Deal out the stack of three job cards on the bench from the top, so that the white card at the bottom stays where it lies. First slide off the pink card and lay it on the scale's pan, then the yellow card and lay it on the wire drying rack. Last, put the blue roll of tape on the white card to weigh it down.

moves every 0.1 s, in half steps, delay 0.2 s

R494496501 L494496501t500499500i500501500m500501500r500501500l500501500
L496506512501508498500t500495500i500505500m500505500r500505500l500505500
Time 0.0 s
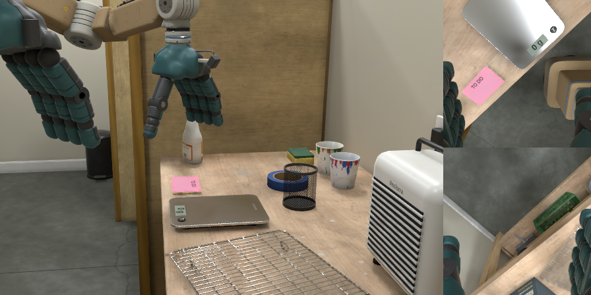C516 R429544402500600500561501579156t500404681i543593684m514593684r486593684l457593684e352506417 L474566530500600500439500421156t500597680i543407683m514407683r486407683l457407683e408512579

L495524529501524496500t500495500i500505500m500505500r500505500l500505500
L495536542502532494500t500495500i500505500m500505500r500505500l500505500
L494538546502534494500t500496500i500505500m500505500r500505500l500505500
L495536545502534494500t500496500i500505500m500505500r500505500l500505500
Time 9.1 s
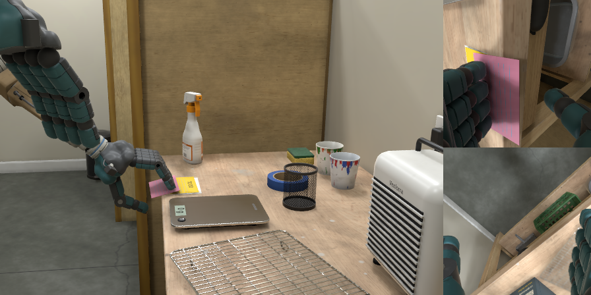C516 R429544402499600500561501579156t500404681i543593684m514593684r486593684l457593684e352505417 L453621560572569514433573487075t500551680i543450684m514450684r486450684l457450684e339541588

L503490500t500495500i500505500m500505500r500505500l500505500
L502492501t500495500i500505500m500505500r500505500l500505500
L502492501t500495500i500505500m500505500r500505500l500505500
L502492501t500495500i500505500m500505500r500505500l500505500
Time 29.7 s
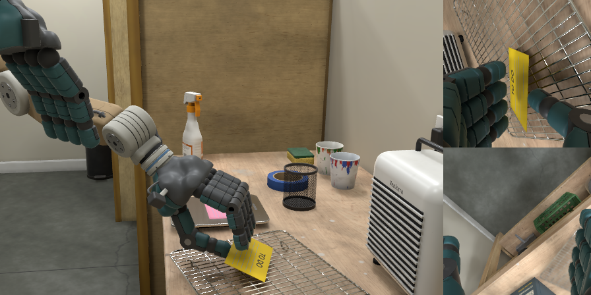C516 R429544402499600500561501579156t500404681i543593684m514593684r486593684l457593684e352506418 L502603452570570485432571516030t500530680i543474683m514474683r486474683l457474683e391543514

hold
L498494499
L497488500t500504500i500497500m500497500r500497500l500497500
L497458510497498500500
L495428522494496501500i500497500m500497500r500497500l500497500
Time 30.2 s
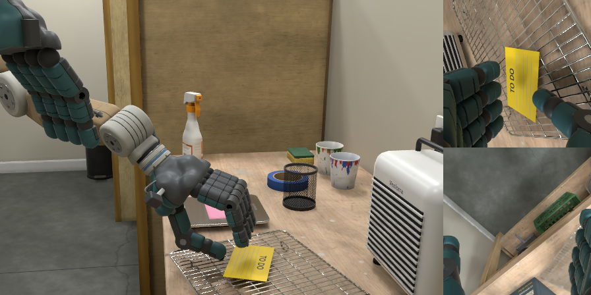C516 R429544402499600500561501579156t500404681i543593684m514593684r486593684l457593684e352506418 L502602452569570485431571516042t500535680i543468683m514468683r486468683l457468683e390544514

L498422542492492501500t500506500i500494500m500494500r500494500l500494500
L499438563488490503500t500503500i500497500m500497500r500497500l500497500
L501450580482486504500t500508500i500493500m500493500r500493500l500493500
L502456591481484505500t500504500i500498500m500498500r500498500l500498500
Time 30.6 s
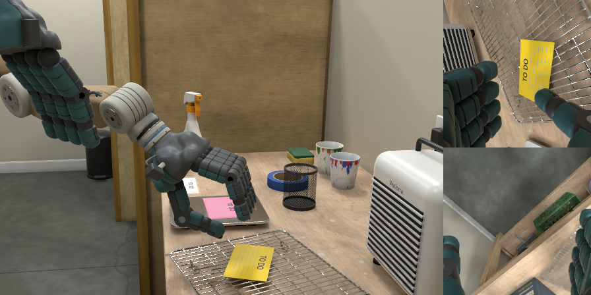C516 R429544402499600500561501579156t500404681i543593684m514593684r486593684l457593684e352506418 L502591457570570484431571510049t500539680i543463683m514463683r486463683l457463683e390545520

L503460597481484505500t500508500i500493500m500493500r500493500l500493500
L503462597479482504500t500503500i500498500m500498500r500498500l500498500
L501462598479482504500t500508500i500493500m500493500r500493500l500493500
L501462598479482504500t500503500i500498500m500498500r500498500l500498500
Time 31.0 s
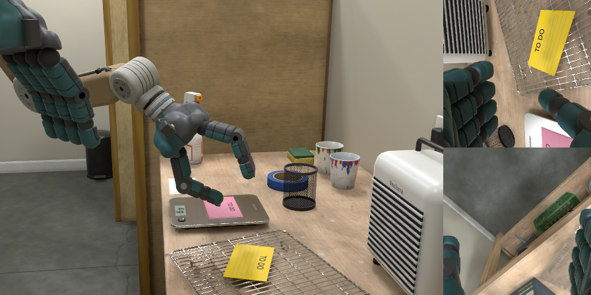C516 R429544403499600500561501579156t500404681i543593684m514593684r486593684l457593684e352506417 L502581476569570482428569492060t500544680i543458683m514458683r486458683l457458683e391545539

L503462597479482504500t500508500i500493500m500493500r500493500l500493500
L505462596479484504500t500503500i500498500m500498500r500498500l500498500
L508458596479484504500t500508500i500493500m500493500r500493500l500493500
L511456593481484505500t500503500i500498500m500498500r500498500l500498500
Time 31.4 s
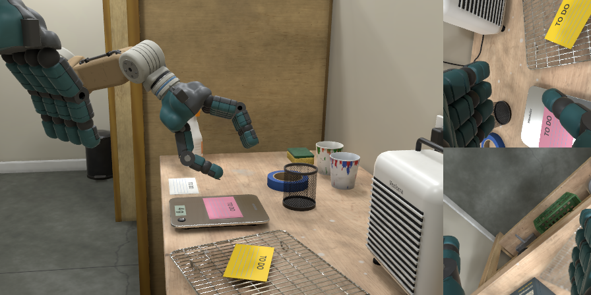C516 R429544403499600500561501579156t500404681i543593684m514593684r486593684l457593684e352506417 L503574497570569480429564471070t500549680i543453683m514453683r486453683l457453683e393538563

L516454589482484504500t500507500i500493500m500493500r500493500l500493500
L520452587482484504500t500502500i500498500m500498500r500498500l500498500
L524450585482486504500t500507500i500493500m500493500r500493500l500493500
L526450587482486504500t500503500i500498500m500498500r500498500l500498500
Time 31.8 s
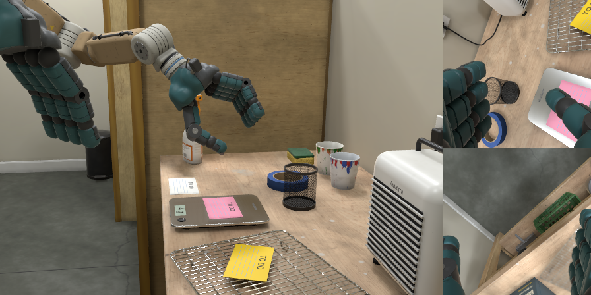C516 R429544403499600500561501579156t500404681i543593684m514593684r486593684l457593684e352506417 L507565517570568478432556453080t500554680i543448683m514448683r486448683l457448683e395522584

L527450588482486504500t500508500i500493500m500493500r500493500l500493500
L526448587483486502500t500503500i500499500m500499500r500499500l500499500
L526448587483484502500t500507500i500494500m500494500r500494500l500494500
L524448585483484502500t500502500i500498500m500498500r500498500l500498500
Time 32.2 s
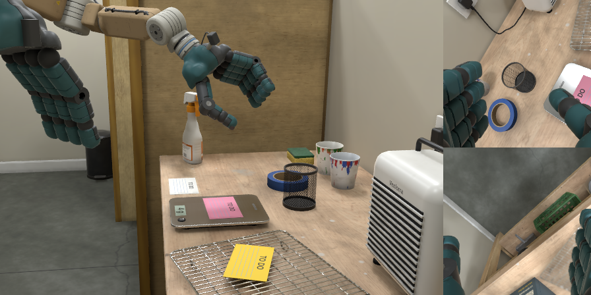C516 R429544402499600500561501579156t500404681i543593684m514593684r486593684l457593684e352506417 L513555536570567476436545438090t500559680i543443683m514443683r486443683l457443683e396502598

L524448585482486504500t500507500i500493500m500493500r500493500l500493500
L524448585482486504500t500502500i500498500m500498500r500498500l500498500
L524448585483484502500t500507500i500494500m500494500r500494500l500494500
L522450579483486502500t500511500i500490500m500490500r500490500l500490500
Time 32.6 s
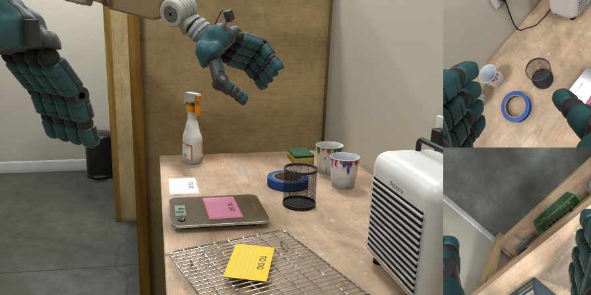C516 R429544402499600500561501579156t500404681i543593684m514593684r486593684l457593684e352506417 L520545555571565475442534426099t500564680i543439683m514439683r486439683l457439683e397483604

L510466549490492500500t500514500i500487500m500487500r500487500l500487500
L498484516
L493494499500498500500
hold
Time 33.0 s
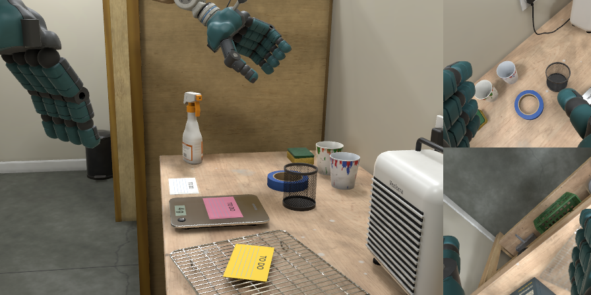C516 R429544403499600500561501579156t500404681i543593684m514593684r486593684l457593684e352506417 L526536571572564474449524418118t500573680i543428684m514428684r486428684l457428684e397474604

hold
L492494501
R494502501 L492500504
R494512501e507502501 L493510502e506542492
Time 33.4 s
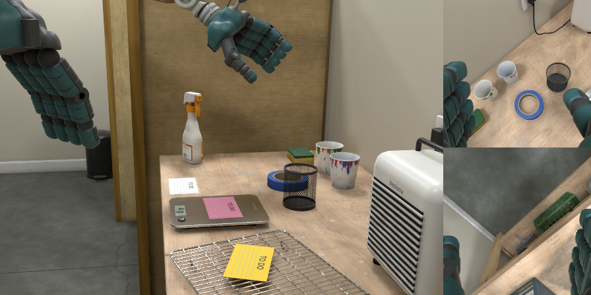C516 R429544402499600500561501579156t500404681i543593684m514593684r486593684l457593684e352506417 L526536571572564474449524417129t500579680i543424684m514424684r486424684l457424684e397474604

R494524501e508516499 L493520499e506554492
R494534501e508524499 L493530499e506562492
R496540499e506528499 L494536501e506570492
R496550499e504532501 L493546502e506578492
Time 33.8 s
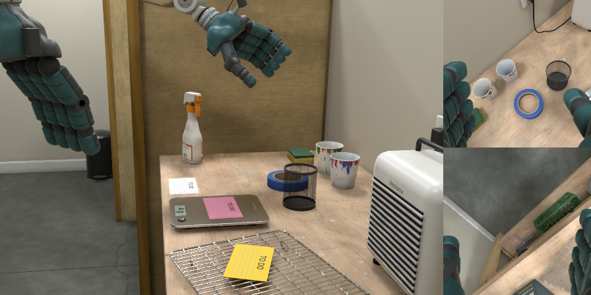C516 R429547403499600500561501579156t500404681i543593684m514593684r486593684l457593684e352510417 L526540571572564474449524417129t500579680i543424684m514424684r486424684l457424684e397478604

R494548501e504532501 L493544502e506576492
R494540501e507528501 L494536501e506568492
R494536501e507528501 L493532499e506564492
R494536501e508528499 L493534499e506566492
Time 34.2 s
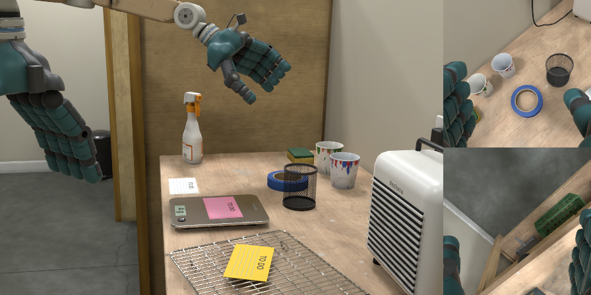C516 R429558402499600500561501579156t500404681i543593684m514593684r486593684l457593684e351519417 L526551571572564474449524417129t500579680i543424684m514424684r486424684l457424684e397488604

R496538499e508528499 L493536502e506568492
R496540499e508528499 L493536502e506566492
R496540499e506528499 L494536501e506566492
R496536502e507526501 L494532501e506562492
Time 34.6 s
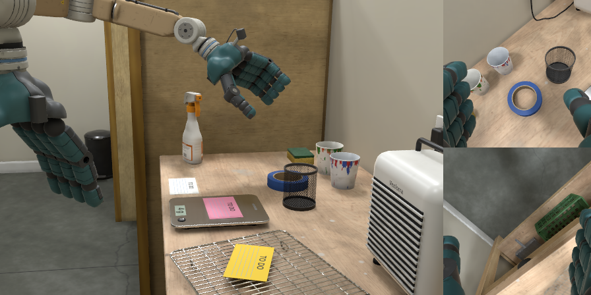C516 R429567402499600500561501579156t500404681i543593684m514593684r486593684l457593684e352529417 L526560571572564474449524417129t500579680i543424684m514424684r486424684l457424684e397498604

R496536502e508526499 L493532502e506562492
R496536499e508528499 L493532502e505562494
R496540499e507530498 L493536499e506566492
R496540499e507530498 L493536499e506566492
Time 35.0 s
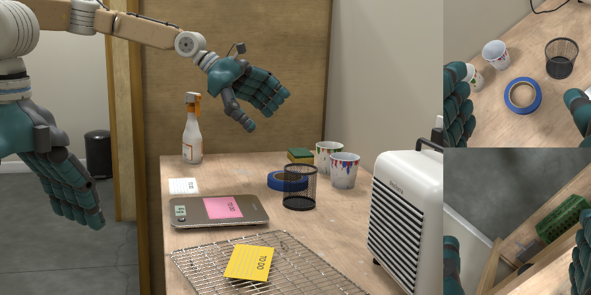C516 R429576403499600500561501579156t500404681i543593684m514593684r486593684l457593684e352538417 L526569571572564474449524417129t500579680i543424684m514424684r486424684l457424684e397506604

R496540499e506530499 L494536501e506564492
R496540499e507528498 L493534502e505562494
R496538502e508526499 L493532502e505560494
R496534502e508526499 L493526502e507554495
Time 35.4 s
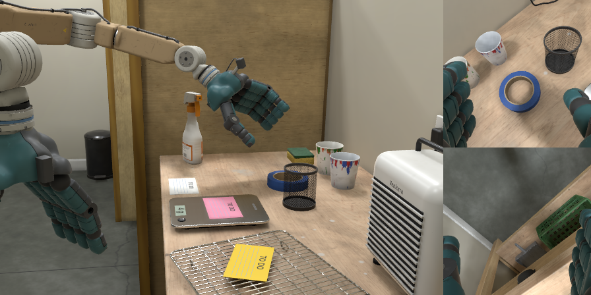C516 R429586402499600500561501579156t500404681i543593684m514593684r486593684l457593684e352547417 L526578571572564474449524417129t500579680i543424684m514424684r486424684l457424684e397515604

R494526501e510524497 L494518501e507546495
R496514499e508510496 L494508501e507538495
R496502499
hold
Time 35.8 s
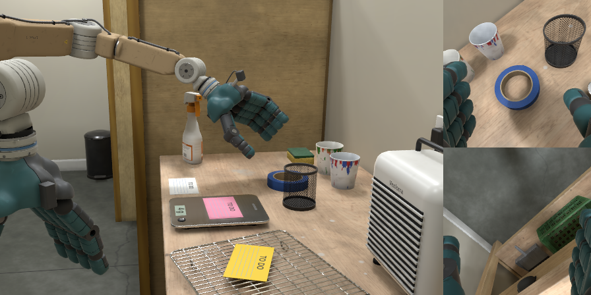C516 R429594403499600500561501579156t500404681i543593684m514593684r486593684l457593684e352556417 L526586571572564474449524417129t500579680i543424684m514424684r486424684l457424684e398522604

hold
hold
hold
L524514496
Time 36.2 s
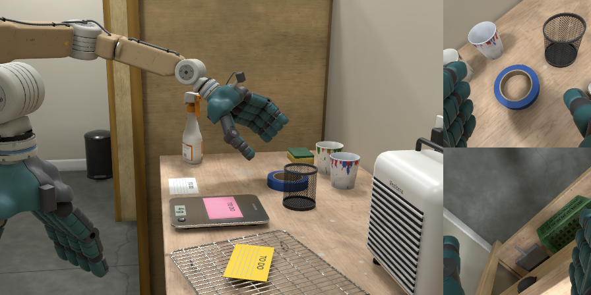C516 R429595402499600500561501579156t500404681i543593684m514593684r486593684l457593684e352557417 L526586571572564474449524417129t500579680i543424684m514424684r486424684l457424684e398522604

L554534489
L565554480500498500500
R497498500502500501500 L566556478
L556558478t500499500i500501500m500501500r500501500l500501500
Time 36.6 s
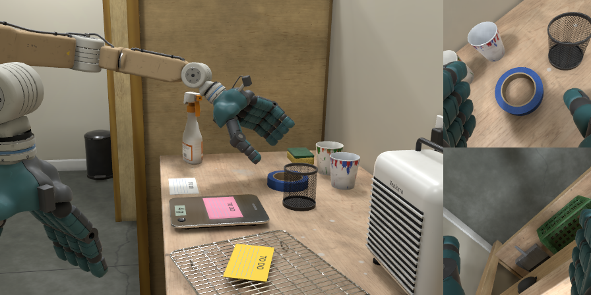C516 R429595402500600500561501579156t500404681i543593684m514593684r486593684l457593684e352557417 L532590571572564474449524417129t500579680i543424684m514424684r486424684l457424684e402535599

L539558483
L520548488
L504530495t500495501i500502500m500502500r500502500l500502500
L494512501t500498500i500502500m500502500r500502500l500502500
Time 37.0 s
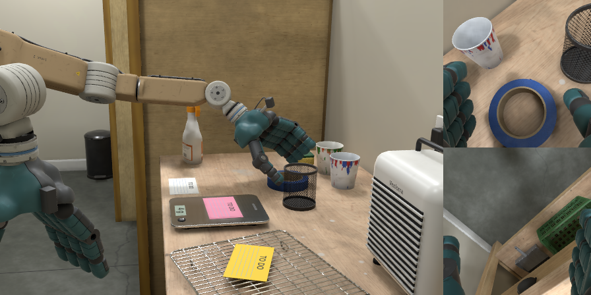C516 R429595402499600500561500579156t500404681i543593684m514593684r486593684l457593684e352557417 L545604567572564474449523417128t500579680i543424684m514424684r486424684l457424684e414550580

Lt500495501
L492496501500498500500t500490502i500504501m500504501r500504501l500504501
L493496499t500500499i500501500m500501500r500501500l500501500
Lt500497499i500505500m500505500r500505500l500505500
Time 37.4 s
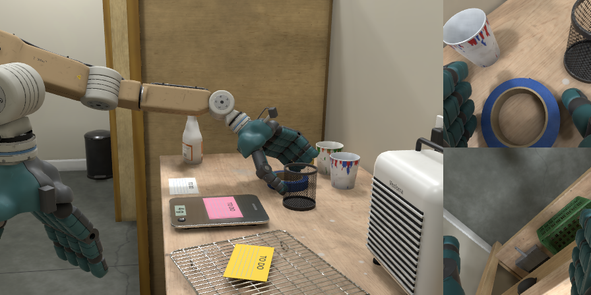C516 R429595402499600500561500579156t500404681i543593684m514593684r486593684l457593684e352557417 L547609566572564475450524417125t500577681i543426683m514426683r486426683l457426683e416552575

Lt500493499i500510500m500510500r500510500l500510500
Lt500489500i500511500m500511500r500511500l500511500
L493494499t500488500i500511500m500511500r500511500l500511500
Lt500498500i500500499m500500499r500500499l500500499
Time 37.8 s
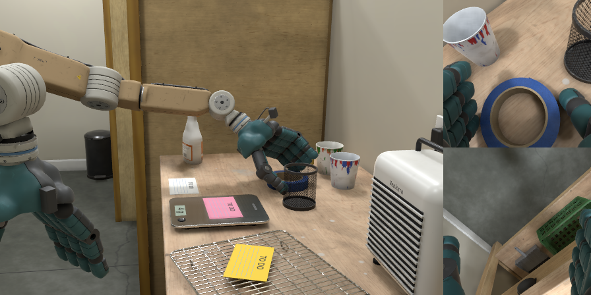C516 R429595403499600500561500579156t500404681i543593684m514593684r486593684l457593684e352557417 L547609566572564475450523417114t500572680i543431684m514431684r486431684l457431684e416552575

Lt500491500i500502500m500502500r500502500l500502500
Lt500481499i500506500m500506500r500506500l500506500
Lt500473498i500511500m500511500r500511500l500511500
L493486499i500510500m500510500r500510500l500511500
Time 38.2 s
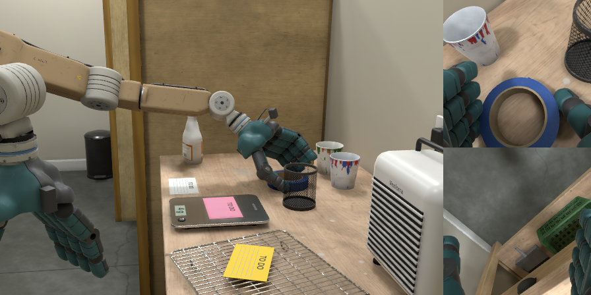C516 R429595403499600500561500579156t500404681i543593684m514593684r486593684l457593684e352557417 L547610566572564475450524417101t500565680i543438683m514438683r486438683l457438683e416553575

L493478499t500474498i500515500m500514500r500515500l500517500
L493460499t500476498i500514500l500514500
L490440500t500477499i500513500m500513500r500513500l500513500
L492442501t500478499i500512500m500512500l500512500
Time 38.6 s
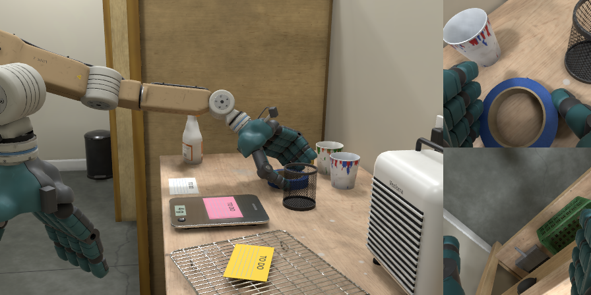C516 R429595402499600500561500579156t500404681i543593684m514593684r486593684l457593684e352557417 L547608566572564475450524417095t500560680i543439684m514439684r486439684l457439684e416552576

L492468501t500479499i500511500m500511500r500511500l500511500
hold
L496494499t500479499
hold
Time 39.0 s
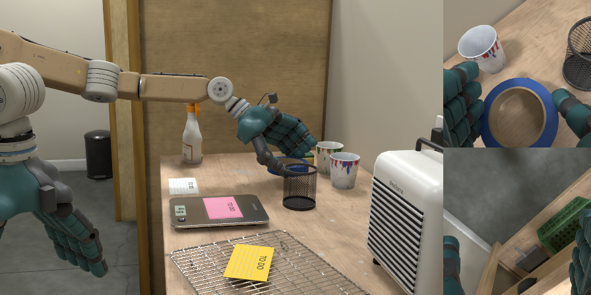C516 R429595402499600500561500579156t500404681i543593684m514593684r486593684l457593684e352557417 L546599566572564475450524417095t500561680i543440684m514440684r486440684l457440684e414548580

hold
hold
hold
L490492500
L490490500
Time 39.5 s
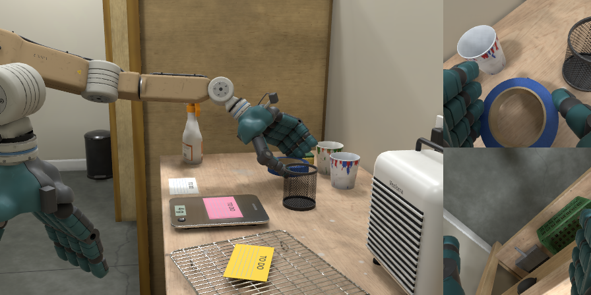C516 R429595402499600500561500579156t500404681i543593684m514593684r486593684l457593684e352557417 L547599566572564475450524417095t500561680i543440684m514440684r486440684l457440684e415548580

hold
hold
hold
L476492501500492500500
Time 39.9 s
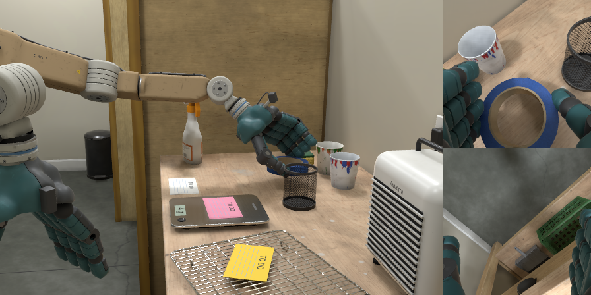C516 R429595402499600500561500579156t500404681i543593684m514593684r486593684l457593684e352557417 L546599566572564475450524417095t500561680i543440684m514440684r486440684l457440684e414548581

L459490503500484500500
L451488504501480498500
L451488504500480500500
L452490503500478500500
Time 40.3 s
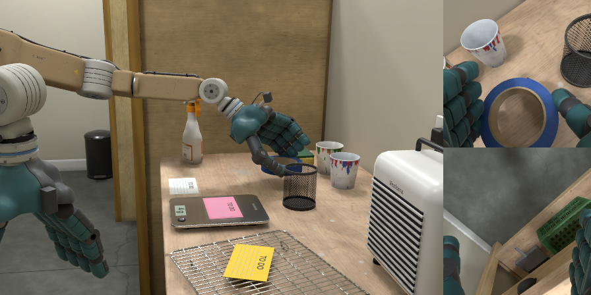C516 R429595403499600500561500579156t500404681i543593684m514593684r486593684l457593684e352557417 L541598566574564481457524413095t500561680i543440684m514440684r486440684l457440684e410548586

L450490501500478500500
L446490503499476502500
L441488504499474502500
L436488503500470500500
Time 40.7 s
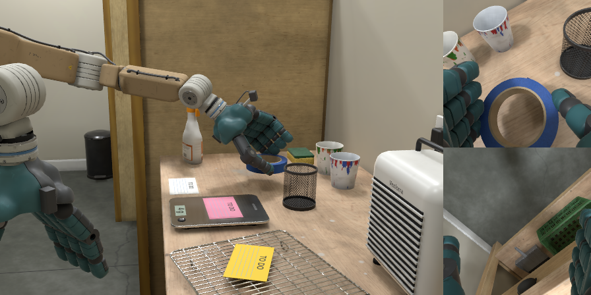C516 R429595402499600500561501579156t500404681i543593684m514593684r486593684l457593684e352557417 L531597567577564494472524407095t500561680i543440684m514440684r486440684l457440684e402544596

L432488505502468501500
L431490504502468501500
L429492503500470500500
L426496500499468502500
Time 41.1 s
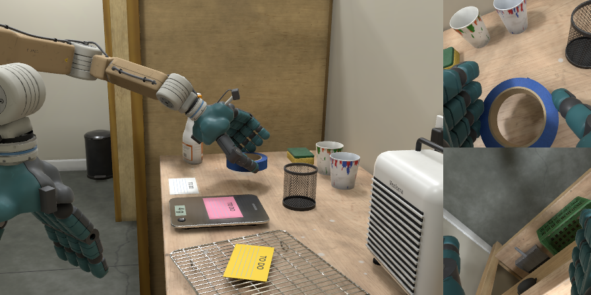C516 R429595402499600500561501579156t500404681i543593684m514593684r486593684l457593684e352557417 L518596567576564511494524403095t500561680i543440684m514440684r486440684l457440684e397537602

L424496499500468503500
L424500496500468503500
L424504493502468501500
L425508492502470501500
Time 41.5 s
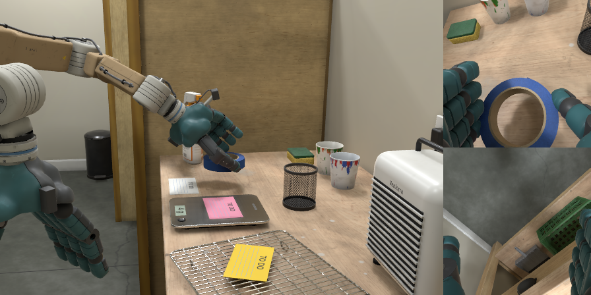C516 R429595402499600500561501579156t500404681i543593684m514593684r486593684l457593684e352556417 L502596567572564528516523404095t500561680i543440684m514440684r486440684l457440684e395535604

L426512490500474503500
L429516493500478503500
L437522493499480502500
L444528494500486500500
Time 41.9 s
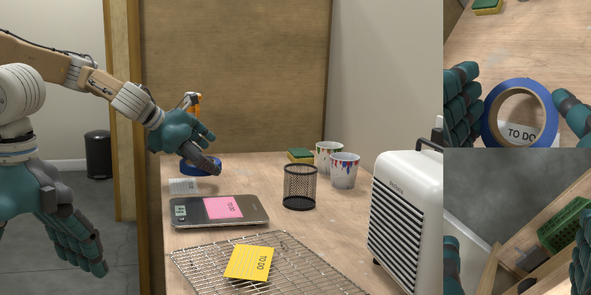C516 R429595402499600500561500579156t500404681i543593684m514593684r486593684l457593684e352556417 L486598565565564542535523409095t500561680i543440684m514440684r486440684l457440684e393545603

L454532494502492501500
L471528498
L489520501
L497512500
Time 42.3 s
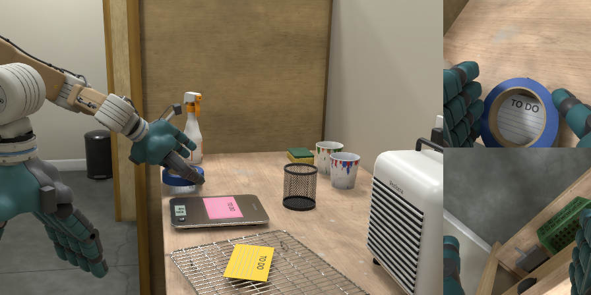C516 R429595402499600500561500579156t500404681i543593684m514593684r486593684l457593684e352556417 L476605563561564547543523413095t500561680i543440684m514440684r486440684l457440684e387559600

L497506500
hold
hold
hold
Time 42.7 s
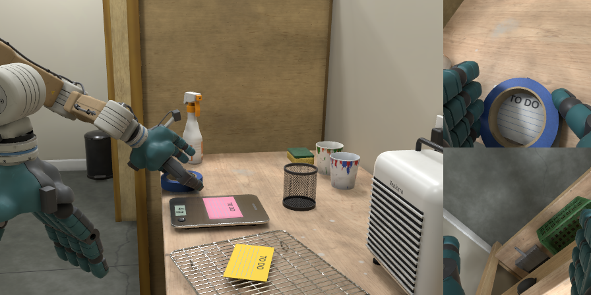C516 R429595402499600500561500579156t500404681i543593684m514593684r486593684l457593684e352556417 L475608564561564547543524413095t500561680i543440684m514440684r486440684l457440684e385564598

hold
L497496500
L500498500
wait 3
L497498500
